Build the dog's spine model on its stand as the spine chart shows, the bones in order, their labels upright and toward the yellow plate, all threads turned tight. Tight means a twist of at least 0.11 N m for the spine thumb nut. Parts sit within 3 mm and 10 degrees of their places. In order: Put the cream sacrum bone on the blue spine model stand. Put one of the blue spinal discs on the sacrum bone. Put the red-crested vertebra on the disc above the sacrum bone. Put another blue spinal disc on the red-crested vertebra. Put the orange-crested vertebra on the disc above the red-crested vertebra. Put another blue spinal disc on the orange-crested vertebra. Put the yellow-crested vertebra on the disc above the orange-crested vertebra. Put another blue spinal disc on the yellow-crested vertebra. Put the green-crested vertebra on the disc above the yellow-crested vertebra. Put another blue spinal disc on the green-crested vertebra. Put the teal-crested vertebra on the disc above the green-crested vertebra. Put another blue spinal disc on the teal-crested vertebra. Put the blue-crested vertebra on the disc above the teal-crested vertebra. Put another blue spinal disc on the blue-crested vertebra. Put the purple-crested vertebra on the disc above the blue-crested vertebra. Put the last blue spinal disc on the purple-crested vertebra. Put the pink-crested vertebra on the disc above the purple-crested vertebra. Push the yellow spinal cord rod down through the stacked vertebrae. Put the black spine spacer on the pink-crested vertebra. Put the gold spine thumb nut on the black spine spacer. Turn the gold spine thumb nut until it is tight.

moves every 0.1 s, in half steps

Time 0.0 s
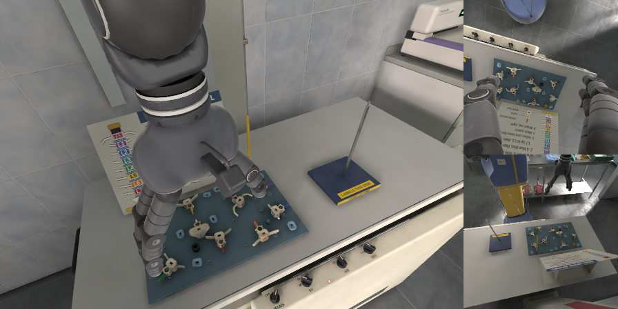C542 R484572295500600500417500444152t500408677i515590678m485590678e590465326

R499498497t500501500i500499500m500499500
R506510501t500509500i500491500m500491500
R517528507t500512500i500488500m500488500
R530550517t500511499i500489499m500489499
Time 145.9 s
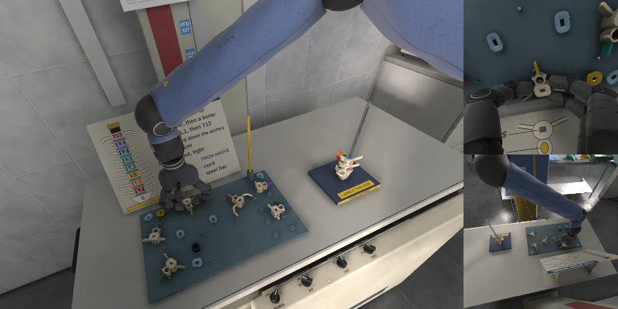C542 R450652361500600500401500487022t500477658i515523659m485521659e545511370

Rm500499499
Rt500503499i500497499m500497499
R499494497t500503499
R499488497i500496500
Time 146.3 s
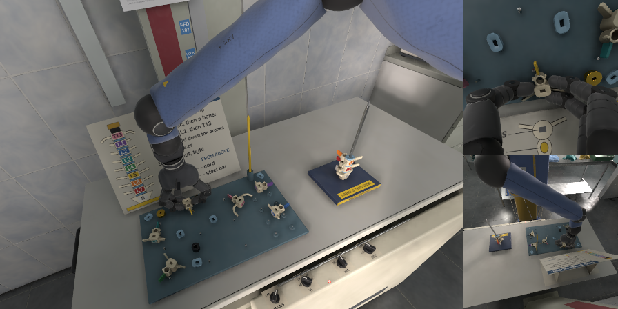C542 R449651360500600500401500487019t500478657i515522659m485519659e545511370

R499480497t500502500i500497499m500499500
R499474497i500497499
R499468497
R499466497
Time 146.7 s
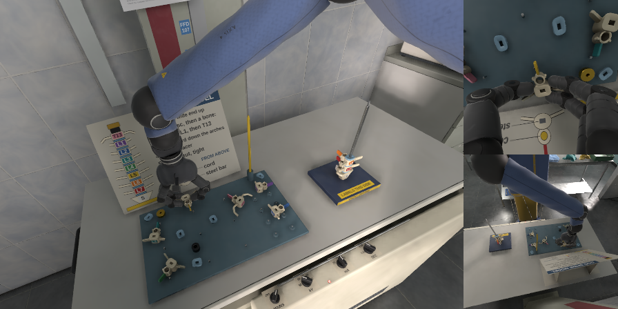C542 R450646361500600500401500487019t500478658i515521660m485519659e547508369

R499468497m500498500
R499474497
R499484497
hold
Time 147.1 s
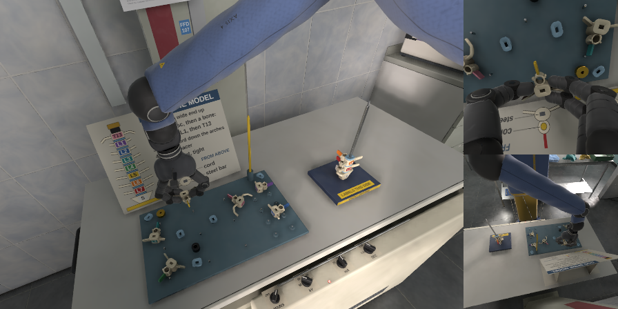C542 R450642360500600500401500487019t500478658i515521660m485518659e548505369

hold
R510480494500486500500e504476493
R526460487500468500500e518456492
R546444480502452501500e538440494
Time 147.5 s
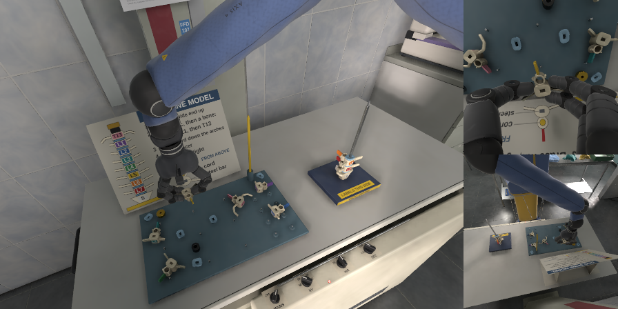C542 R453637359500600500404500472019t500478658i515521660m485518659e550500368

R561440477500442500500t500504499i500496499e550434496
R572434479498436499500e560428495
R577436482498436499500i500495498m500498499e567428492
R581438487498436499500t500504499m500497499
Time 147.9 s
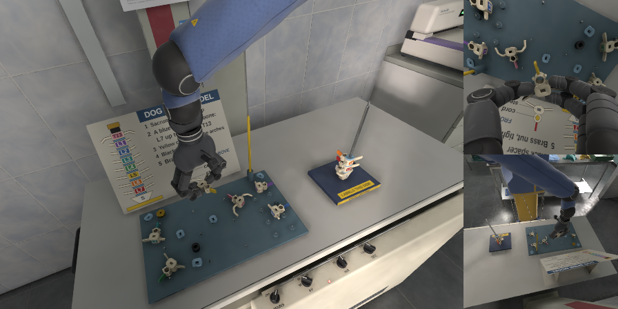C542 R469624355499600501427500432018t500479658i515522660m485518659e563484366

R584436490499436497500
R583436492499438497500
R585436493498438499500e582436482
R586438498498438499500e585438480
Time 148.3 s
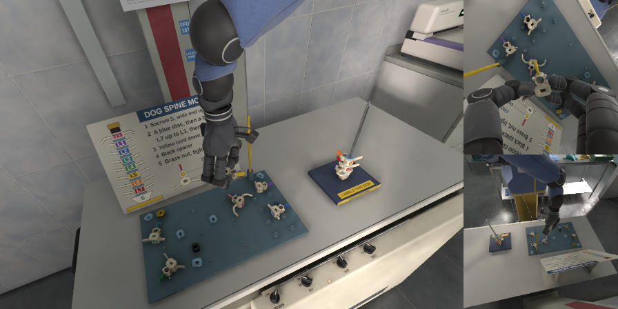C542 R487611354499600500466500406018t500479658i515522660m485518659e581469363

R586440503499440497500e585444480
R586440507499442497500e588450479
R586440510498442499500e594458480
R585442512498442499500e604486499
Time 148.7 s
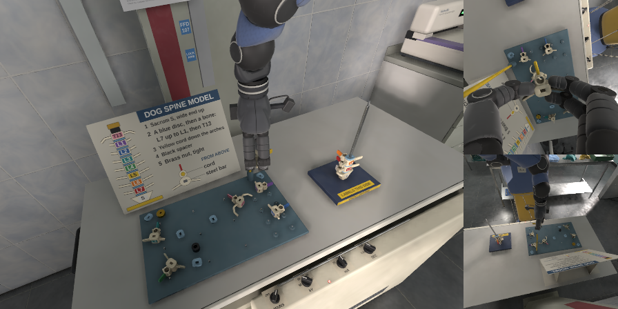C542 R506598356499600500509500400018t500479658i515522660m485518659e601457358

R586444515499442497500e606494500
R588446520499444497500e606502503
R587446522499444497500e607506501
R586448523501446498500e604504495
